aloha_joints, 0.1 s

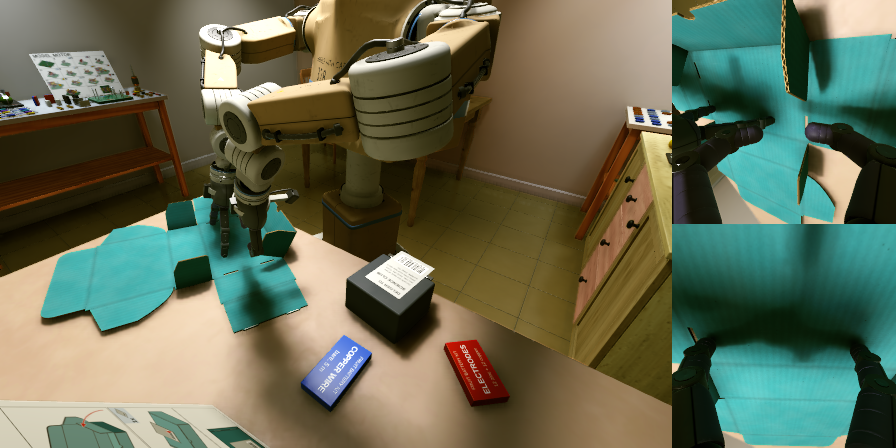R joints 85 -13 -117 70 -62 -11 86, 416 -16 16, 25 -1 -97, 3 100 0, 126, tips 0 -76 146, 0 75 146. L joints 83 37 -99 106 -54 -2 63, 374 128 84, 4 -44 -90, 6 90 -44, 36, tips 0 27 131, 0 -26 131. Torso joints 547. Base. Camera 485 679 465, -43 -72 -54, -87 50 2
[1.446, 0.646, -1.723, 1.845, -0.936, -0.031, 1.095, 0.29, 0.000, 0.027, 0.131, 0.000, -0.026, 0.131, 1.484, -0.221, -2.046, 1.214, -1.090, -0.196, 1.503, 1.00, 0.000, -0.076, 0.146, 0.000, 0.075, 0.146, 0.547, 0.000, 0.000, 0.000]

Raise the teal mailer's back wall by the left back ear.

[1.505, 0.520, -1.737, 1.645, -1.009, -0.017, 1.046, 0.22, 0.000, 0.023, 0.130, 0.000, -0.022, 0.131, 1.464, -0.224, -2.062, 1.196, -1.075, -0.194, 1.485, 0.94, 0.000, -0.065, 0.150, 0.000, 0.058, 0.151, 0.547, 0.000, 0.000, 0.000]
